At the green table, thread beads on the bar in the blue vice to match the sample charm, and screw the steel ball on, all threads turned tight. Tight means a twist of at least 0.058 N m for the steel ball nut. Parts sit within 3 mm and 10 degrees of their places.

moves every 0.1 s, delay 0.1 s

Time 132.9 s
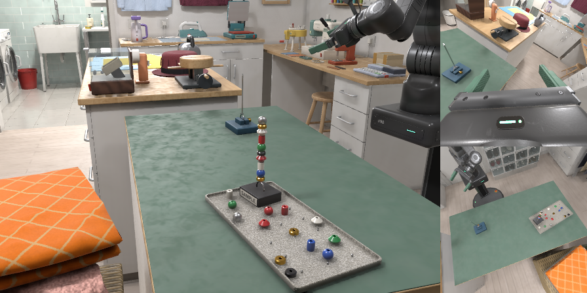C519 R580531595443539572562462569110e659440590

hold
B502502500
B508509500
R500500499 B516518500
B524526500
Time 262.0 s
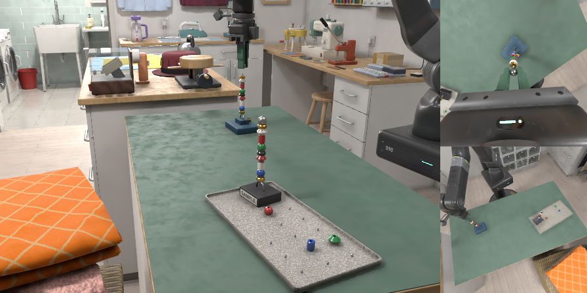C519 R518549576500600500543500590016e598456545

R501508499
R502507499
R502505500
R501503500
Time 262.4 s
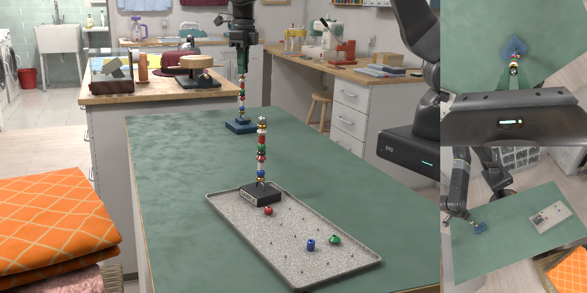C519 R518553576500600500543500590016e597456545

R501502499500504500500
R502501499500523500500
R502501499500544500500
R502501499500553500500
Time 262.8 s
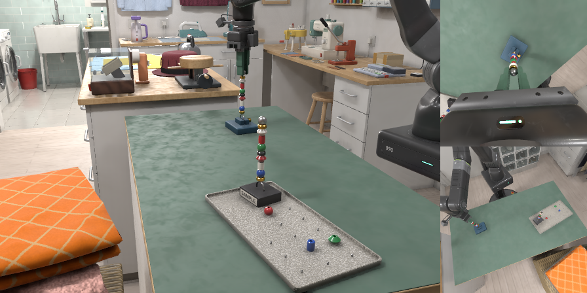C519 R518554576500600500556500583016e596457545

R502501499500555500500
R502501499500556500500
R502501499500555500500
R502501499500555500500
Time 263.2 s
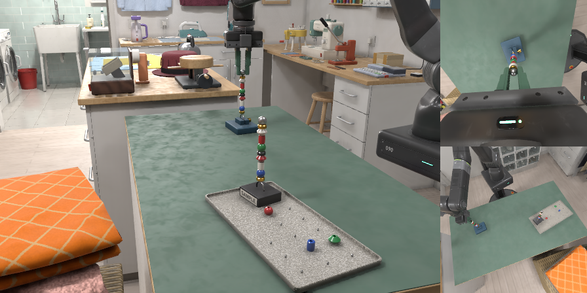C519 R518554576500600500600500506016e596457545

R502501499500555500500
R502501499500555500500
R502501499500555500500
R502501499500556500500
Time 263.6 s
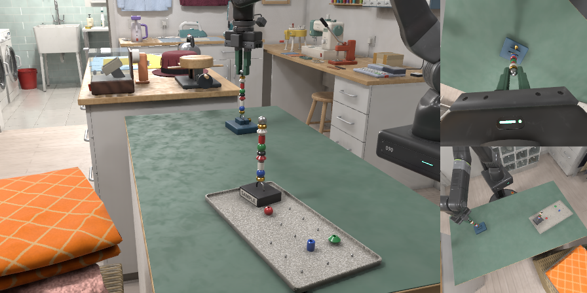C519 R518554576500600500572500430016e596457545

R502501499500556500500
R502501499500555500500
R502501499500555500500
R502501499499555500500
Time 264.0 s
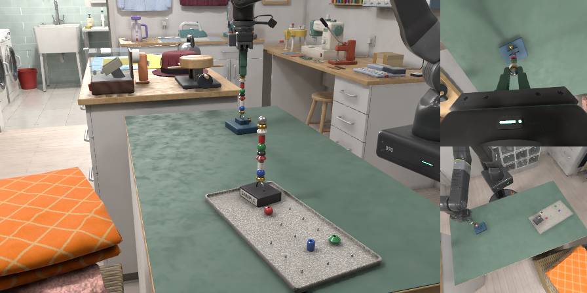C519 R518554576500600500496500400016e596457545

R502501499499555500500
R502501499500555500500
R502501499500555500500
R502501499500555500500
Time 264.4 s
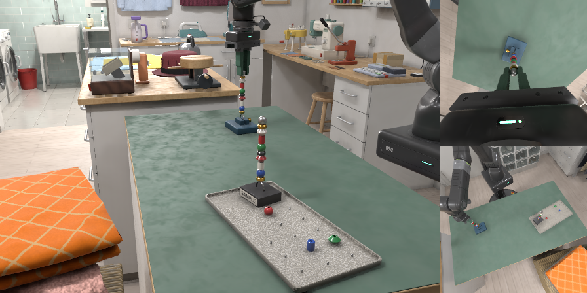C519 R518554576500600500424500435016e596457545

R502501499499556500500
R502501499499556500500
R501501499500555500500
R501501499500555500500
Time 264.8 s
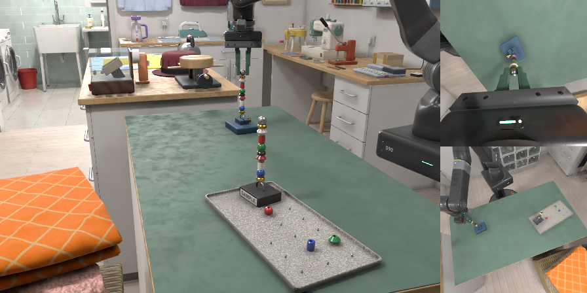C519 R518554576500600500400500503016e596457545

R501501499500555500500
R501501499500555500500
R501501499500555500500
R502501499500555500500
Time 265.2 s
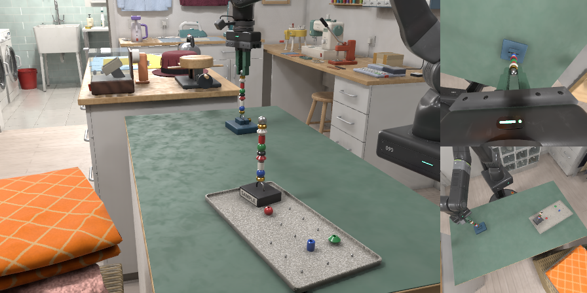C519 R518554576500600500443500582016e596457545

R502501499500552500500
R502501499500533500500
hold
hold
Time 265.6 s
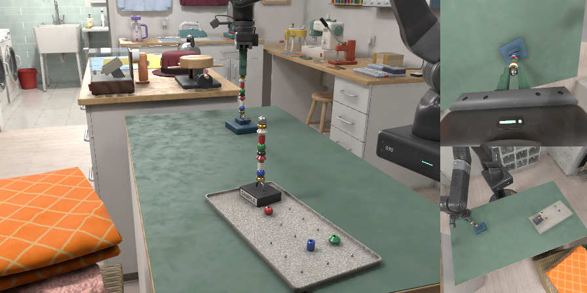C519 R518554576500600500499500600016e596457545

hold
R501501499500500500510
R501501499500500500508
hold
hold
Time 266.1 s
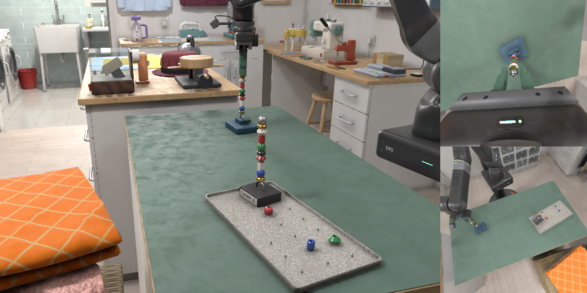C519 R518555576500600500499500600026e596457545

R502498500500488500500
R502498500500466500500
R501498500500450501500
R501498499500445501500
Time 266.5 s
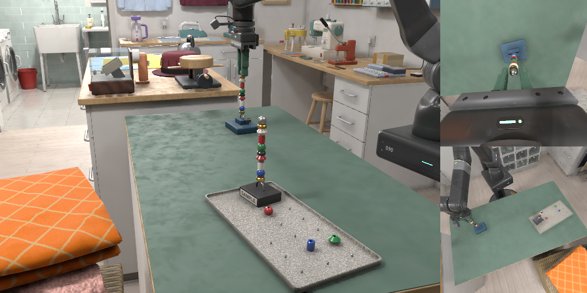C519 R518554576500600500466500594024e596457545

R502499499500445500500
R501499500500446500500
R501499500500446500500
R501499500500445500500
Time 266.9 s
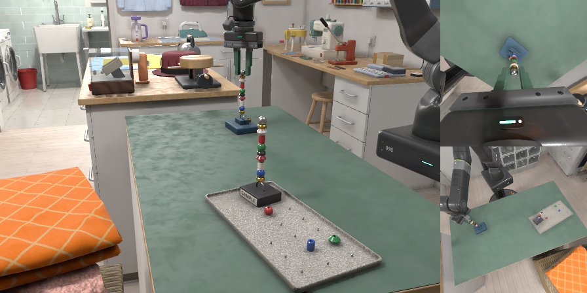C519 R518554576500600500407500538024e596457545

R501499499500445500500
R501499499500445500500
R502499500500445500500
R502499500500445500500
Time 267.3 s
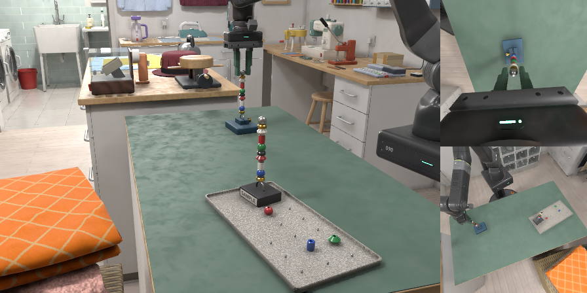C519 R518554576500600500410500456024e596457545

R501499500500445500500
R501499499500445500500
R501499499500445500500
R502499499500446500500
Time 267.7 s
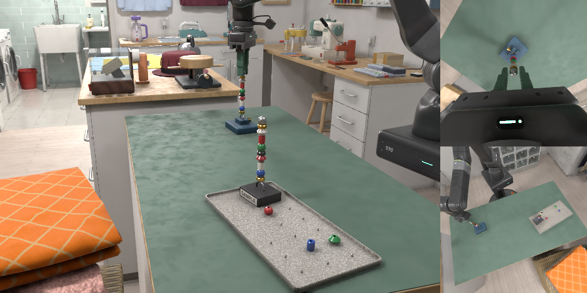C519 R518554576500600500473500404024e596457545

R502499500500446500500
R501499500500445500500
R501499500500445500500
R501499499500445500500
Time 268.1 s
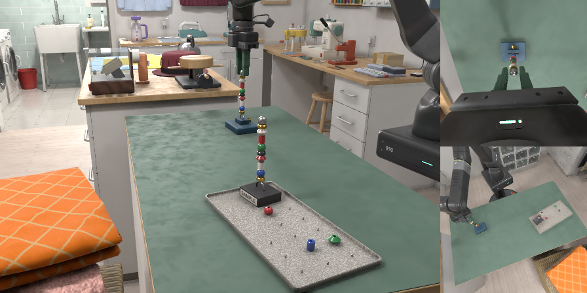C519 R518554576500600500553500415024e596457545

R502499499500445501500
R502499500500445501500
R501499500500445500500
R501499500500446500500
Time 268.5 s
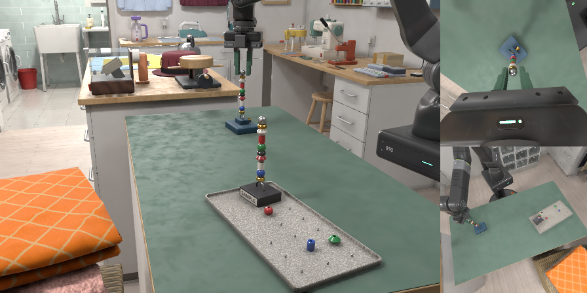C519 R518554576500600500598500483024e596457545

R501500499500446500500
R502499499500445500500
R501499500500445501500
R501499500500445501500
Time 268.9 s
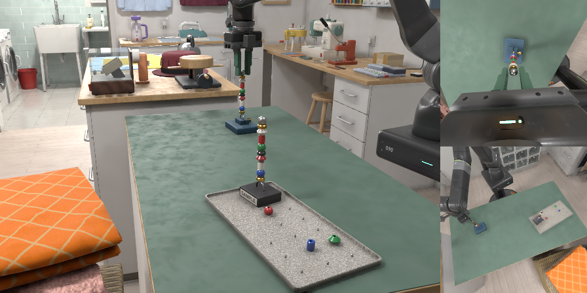C519 R518554576501600500579500561024e596457545

R501499500500458500500
R501499499500480500500
hold
hold
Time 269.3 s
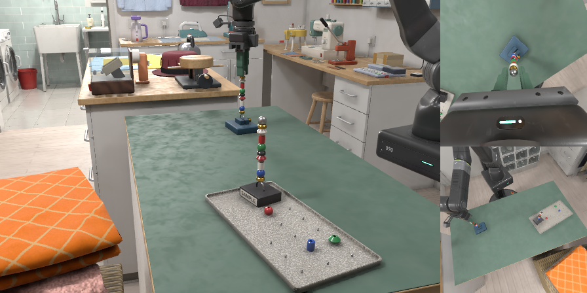C519 R518554576500600500541500591024e596457545

R502499500500500500476
hold
hold
hold
R501499500500513500500
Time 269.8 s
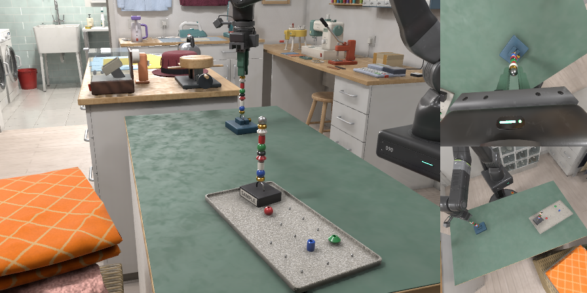C519 R518554576500600500540500591016e596457545

R501499499500535500500
R501499500501550500500
R501499500501554500500
R501499500500555500500
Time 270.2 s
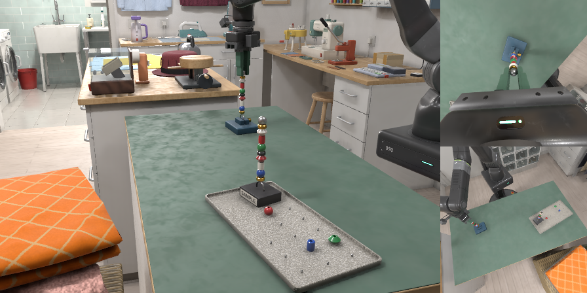C519 R518554576500600500569500572016e596457545

R501499500500555500500
R501499500501554500500
R502499500501554500500
R502499500500555500500
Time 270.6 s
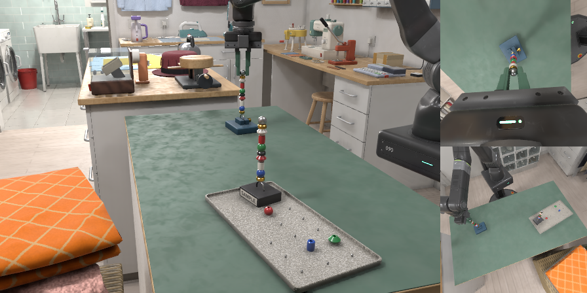C519 R518554576500600500599500487016e596457545

R502499500500555500500
R502499500500555500500
R502499500500555500500
R502499500500555500500
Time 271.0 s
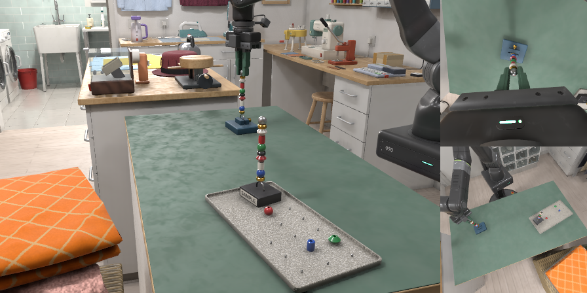C519 R518554576500600500556500417016e596457545

R502499499500555500500
R502499499500555500500
R502499499500555500500
R502499499500555500500
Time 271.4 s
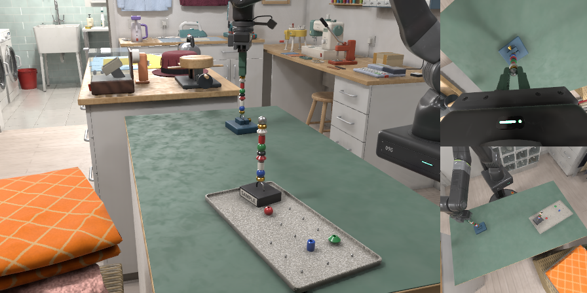C519 R518554576500600500476500403016e596457545

R502499499500555500500
R502499499500554500500
R502499499500554500500
R502499499500555500500
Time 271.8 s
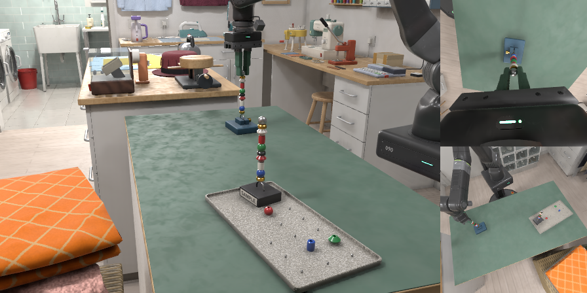C519 R518554577500600500412500452016e596457545

R502499499500555500500
R502499499500555500500
R501499499500555500500
R501499499500555500500
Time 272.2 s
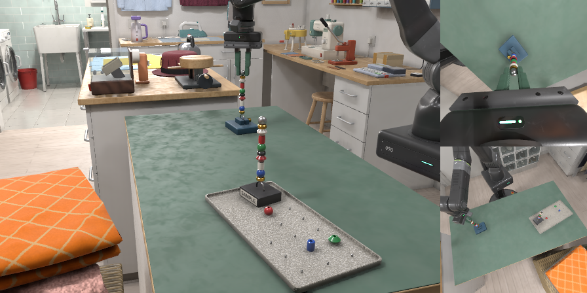C519 R518554577500600500406500534016e596457545

R501499499500555500500
R501499499500555500500
R501499499500554500500
R501499499500542501500
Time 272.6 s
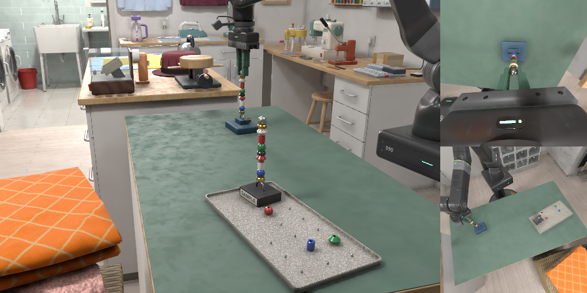C519 R518554577500600500462500593016e596457545

R501499499500520501500
R501499499500505500500
hold
hold
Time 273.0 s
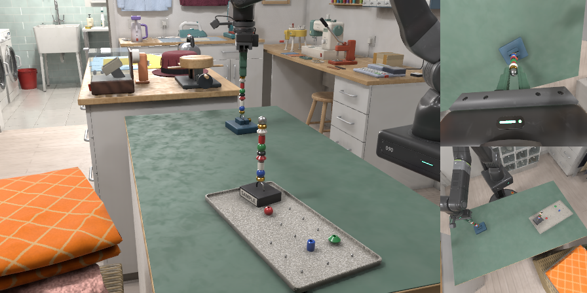C519 R518554576500600500500500600016e596457545

R501499499500500500510
R501499499500500500508
hold
hold
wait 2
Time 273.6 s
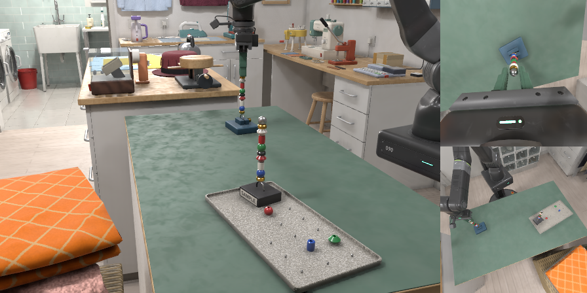C519 R518554576500600500500500600024e596457545

R502499500500487500500
R502499500500465500500
R501499500500450500500
R501499500500446501500
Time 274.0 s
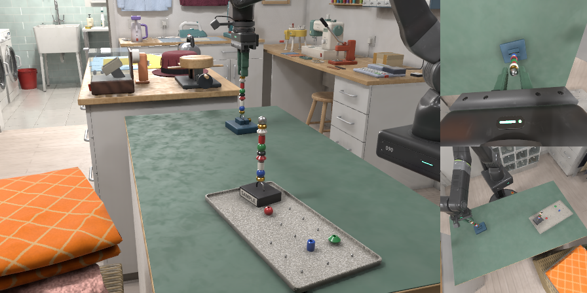C519 R518554576500600500465500594024e596457545

R501499500500446501500
R502498500500445500500
R501499499500445500500
R501499499500445500500
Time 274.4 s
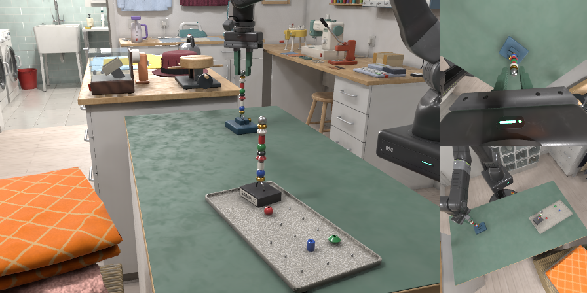C519 R518554576500600500407500537024e596457545

R501499500500445500500
R501499500500445500500
R502499500500445500500
R502499499500446500500
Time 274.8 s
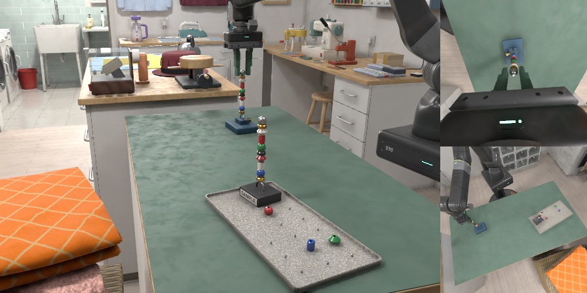C519 R518554576500600500410500456024e596457545

R501499499500446500500
R501499499500445500500
R501499500500445500500
R502499500500445500500
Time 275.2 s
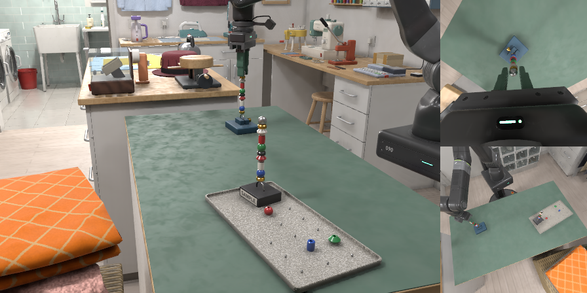C519 R518554576500600500472500404024e596457545

R502499500500445500500
R501499499500445500500
R501499499500445500500
R501499500500445500500
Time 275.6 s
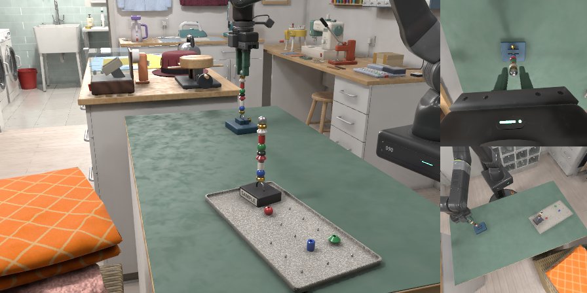C519 R518554576500600500553499415024e596457545

R502499500500446501500
R502499500500446501500
R501499499500445500500
R501499499500445500500
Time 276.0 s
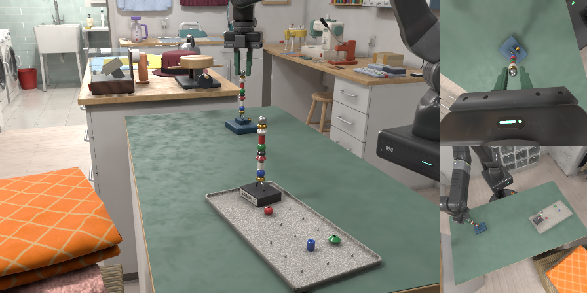C519 R518554576500600500598500482024e596457546

R501499500500445500500
R502499500500445501500
R501499500500445501500
R501499499500445500500
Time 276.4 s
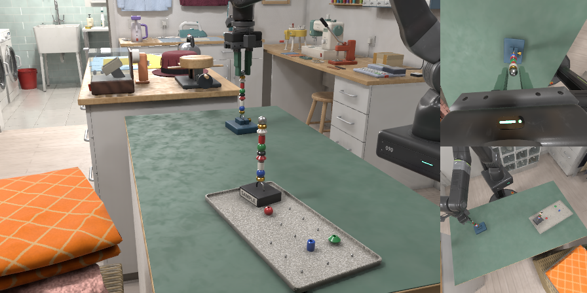C519 R518554576500600500579500561024e596457546

R501499499500458500500
R501499499500480500500
R502499500
hold
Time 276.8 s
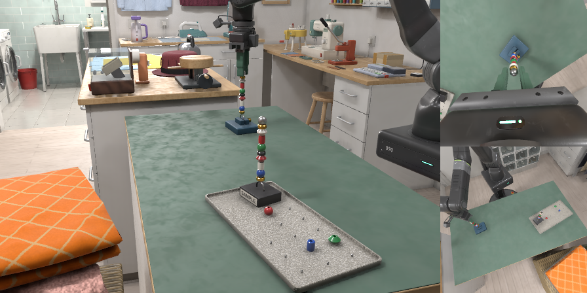C519 R518554576500600500540500592024e596457545

R501499500500501501476
hold
R502499499500500500500
hold
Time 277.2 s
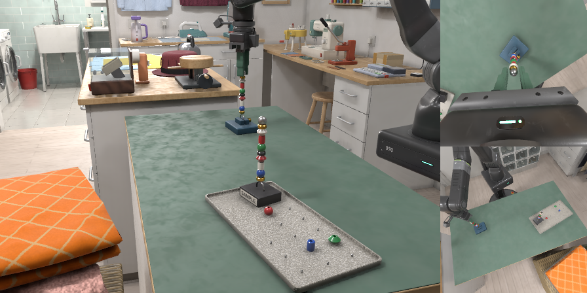C519 R518554576500600500541500591024e596457545

R501499500
hold
R501499500500513500500
R501499500500535500500
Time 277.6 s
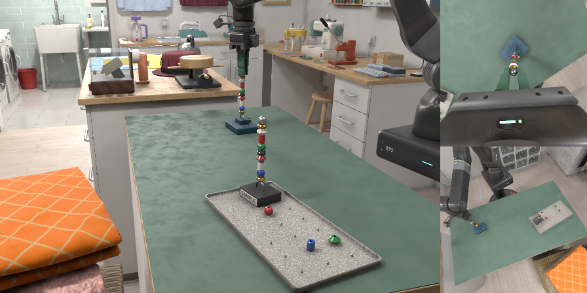C519 R518554576500600500543500590016e596457545

R501499500501550500500
R501499500501554500500
R501499500500555500500
R501499500500555500500
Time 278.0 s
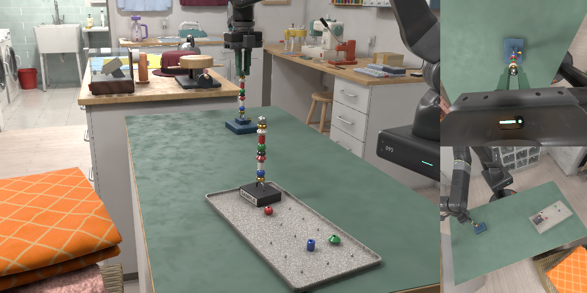C519 R518554576500600500593500538016e596457545

R501499500501555500500
R502499500501554500500
R502499500500554500500
R502499500500555500500
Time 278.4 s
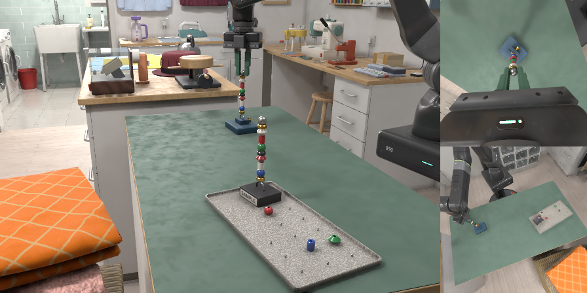C519 R518554576500600500590500457016e596457545

R502499500500555500500
R502499500500555500500
R502499500500555500500
R502499500500555500500
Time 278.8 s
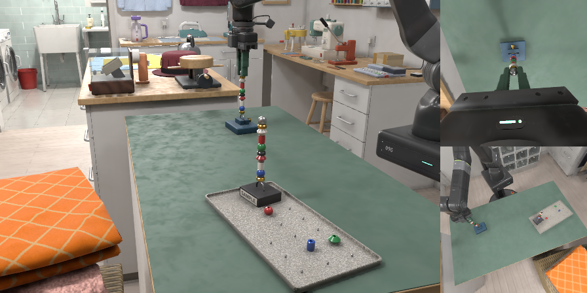C519 R517555576500600500528500404016e596457545

R502499500500555500500
R502499499500555500500
R502499499500555500500
R502499499500555500500
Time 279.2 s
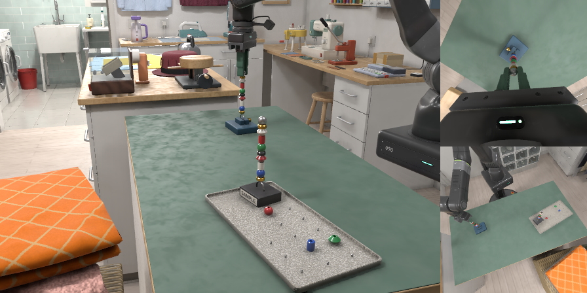C519 R517555577500600500457500410016e596457546

R502499499500554500500
R502499499500554500500
R502499499500555500500
R502499499500555500500
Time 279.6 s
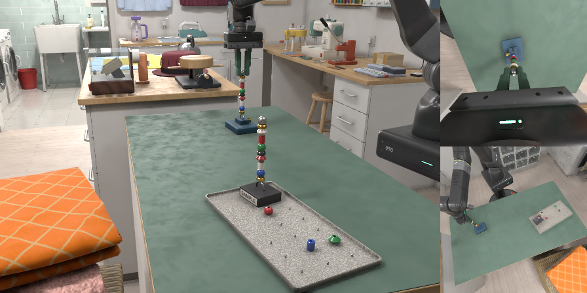C519 R518555577500600500404500471016e596457546

R502499499500555500500
R501499498500555500500
R501499498500555500500
R501499499500555500500
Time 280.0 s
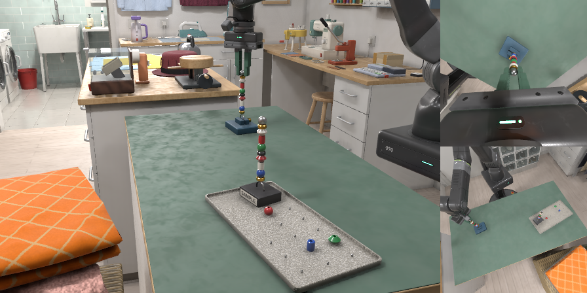C519 R518555577500600500421500561016e596457545

R501499499500555500500
R501499499500554501500
R501499499500542501500
R501499499500520500500
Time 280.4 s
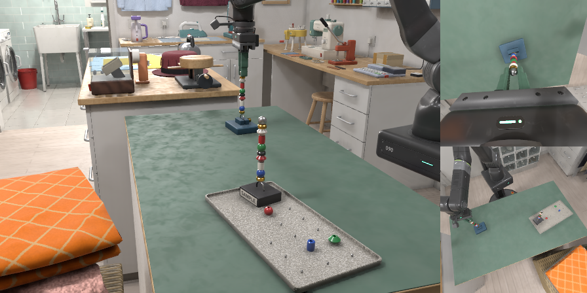C519 R518555576500600500489500599016e596457545

R501499499500505500500
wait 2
R501499499500500500510
R501499499500500500507
hold
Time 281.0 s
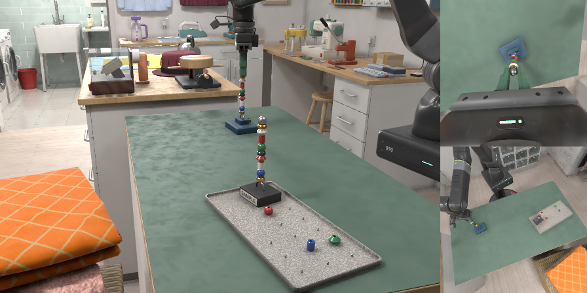C519 R518555576501600500500500600016e596457545

hold
R501499500
hold
R501499500500487501500
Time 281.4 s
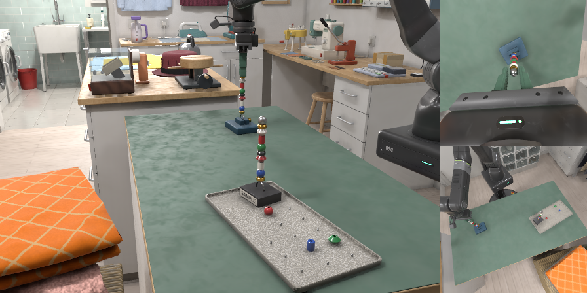C519 R518555576500600500500500600023e596457545

R501499500500465501500
R502499500500451500500
R502499499500446500500
R501499499500445500500
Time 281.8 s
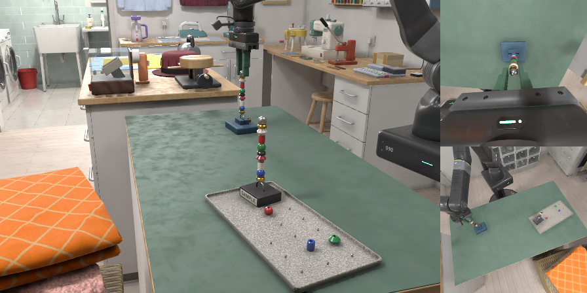C519 R518555576500600500447500585023e596457545

R501499499500445500500
R501499500500445500500
R501499500500445500500
R501499500500445500500
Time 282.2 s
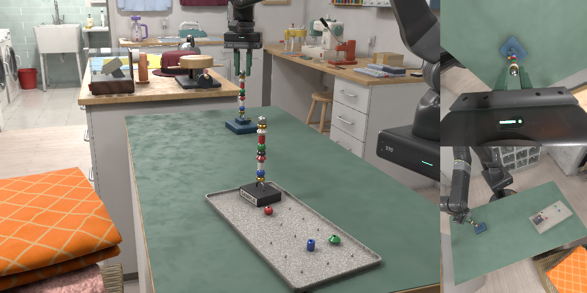C519 R518555576500600500401500517023e596457545

R502499499500445500500
R502499499500446500500
R501499500500446500500
R501499500500445500500
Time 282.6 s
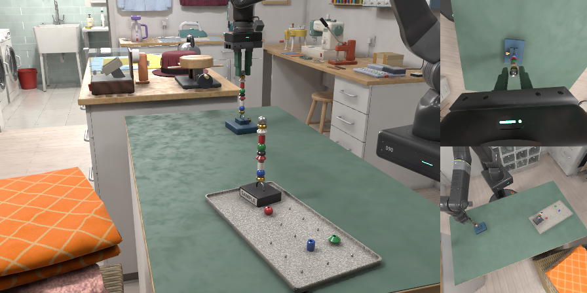C519 R518555576500600500421500439023e596457545

R501499500500445500500
R501499499500445500500
R501499499500445500500
R502499499500445500500
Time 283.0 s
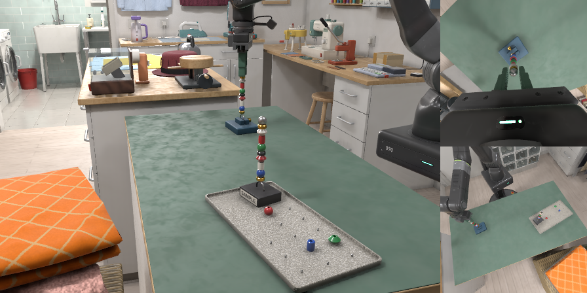C519 R518555576500600500493500400023e596457546

R502499500500445500500
R502499500500445500500
R501499500500446501500
R501499499500446501500
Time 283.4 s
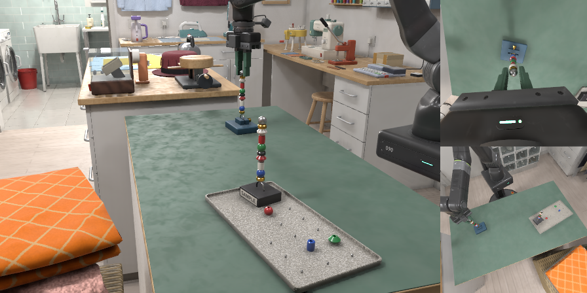C519 R518555576501600500562499421023e596457546

R501499500501445500500
R501499500501445500500
R501499499500445500500
R502499499500445500500
